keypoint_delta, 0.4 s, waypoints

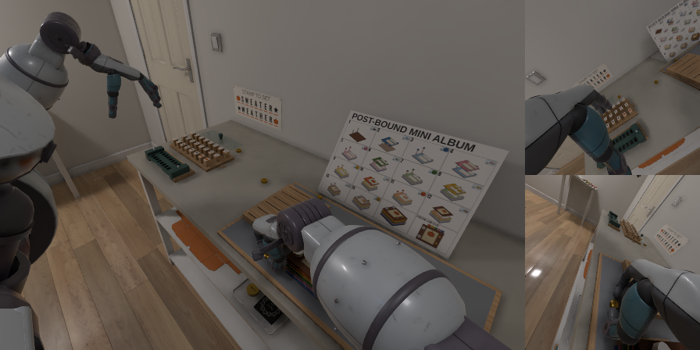R -2 561 454, -2 100 3, -41 -4 91, 13, tips 24 34 133, 26 82 135, 9 54 92. L -423 269 823, 0 100 0, -76 0 -65, 119, tips 21 14 152, 30 -130 154, 6 -130 154. Base. Camera 1353, -2 55 83, 100 3 0

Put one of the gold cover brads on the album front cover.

R500500500498500505502500497t500503500i500496500m500500500 L500501500 B500500500
